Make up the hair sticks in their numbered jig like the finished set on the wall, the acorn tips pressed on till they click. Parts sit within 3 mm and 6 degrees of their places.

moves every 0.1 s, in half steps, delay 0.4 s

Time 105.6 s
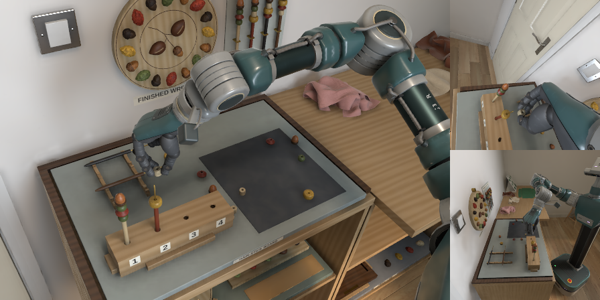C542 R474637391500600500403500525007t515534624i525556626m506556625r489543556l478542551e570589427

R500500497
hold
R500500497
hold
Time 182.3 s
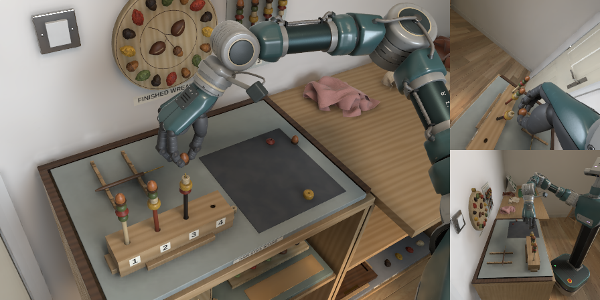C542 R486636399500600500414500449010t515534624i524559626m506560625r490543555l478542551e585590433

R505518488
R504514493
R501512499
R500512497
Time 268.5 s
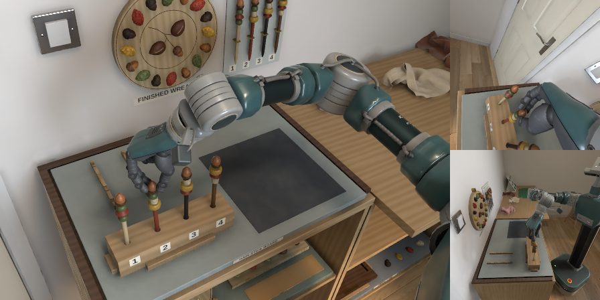C542 R472643387500600500403500525011t515532624i524557625m506558626r490540559l479539554e561614430

R501504499i499498499
hold
R503502497
hold
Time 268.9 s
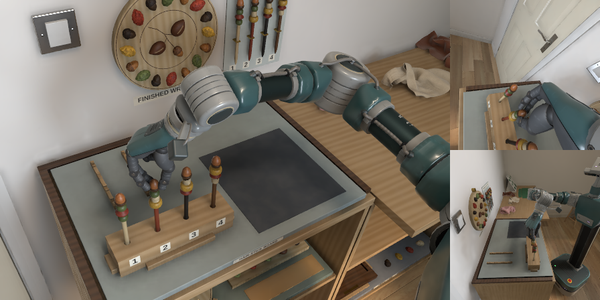C542 R473642388506600498403506525011t515531625i524557625m506558626r490541558l478541552e560613429

hold
hold
R500498497
R500496497
hold
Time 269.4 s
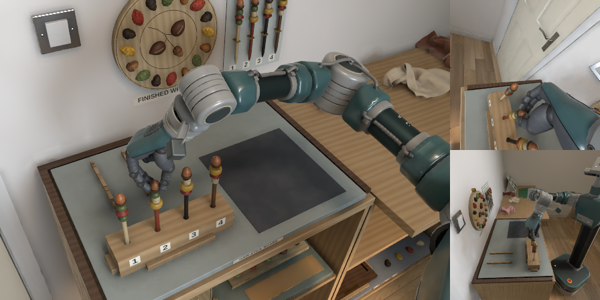C542 R473643388506600498403507525011t515531625i523557625m506558625r490542558l478541552e560613429

R501498499
R501502499
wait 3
Rt499504499i500499500m500498499
Rt500499500i500499500m500499500
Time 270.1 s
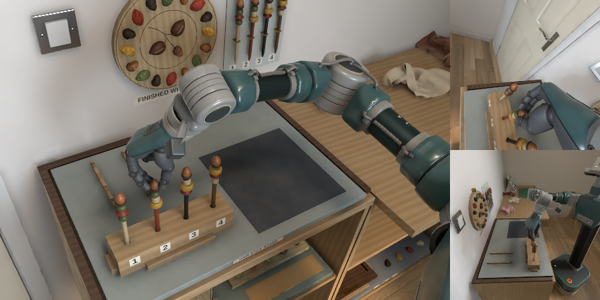C542 R473643388506600498403507525011t515531625i523557625m506558625r490542558l478541552e560614429

Ri500501500m500501500
Rt500498500i500502500m500502500
Rt500498500i500503500m500503500
Rt500498500i500504500m500504500
Rt500496500i500506500m500507500r500499502l500499502
Rt500499500r500499504l500499504
Ri500504500r500500504
R500500497r500500504l500500503
Rm501500500r500500502
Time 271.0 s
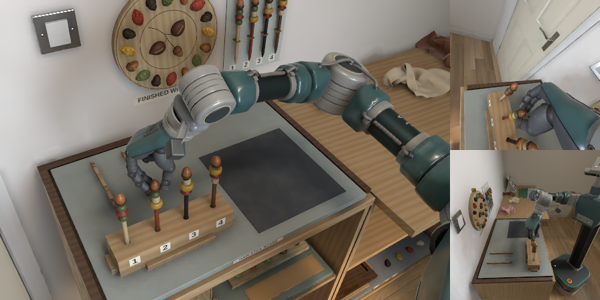C542 R473643388507600498403507525020t515527625i524562625m506562625r490542558l478541553e560614429

Rr500500502l501500502
Rr500500502
hold
Rr500499501l500499501
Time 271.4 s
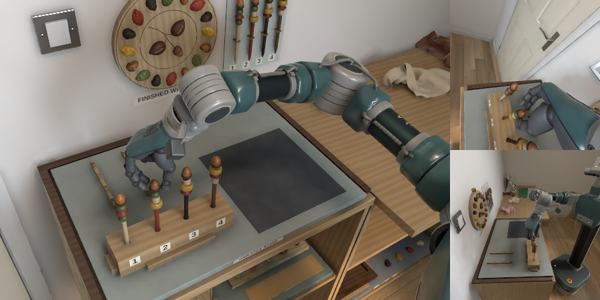C542 R472643388507600498403507525024t515527625i524566625m506566625r490541563l478540557e560614429

R501486496t500499499i500501500m500501500r500499501
R501462496501502501500
R491442489503510503500l501500501
R475436480503520506500e469458469
R459454468503528506500e455460457
R449484461503530506500e448472450
